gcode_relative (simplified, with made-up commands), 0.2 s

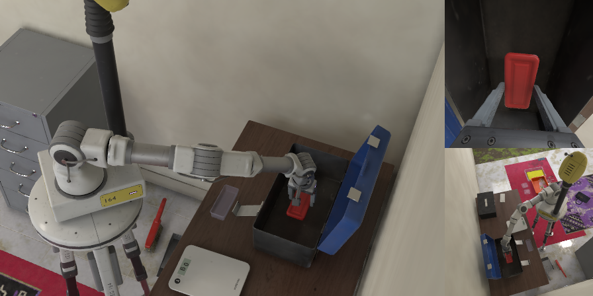R 147 671 82, -16 18 -97, -71 -71 -1, 61. Camera 1187 -39 1693, -62 25 -74, 37 93 1

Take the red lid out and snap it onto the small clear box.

G91 G1 X-5.5 Y-8.9 Z43.6 A0.0 B0.0 C0.0 S51.2
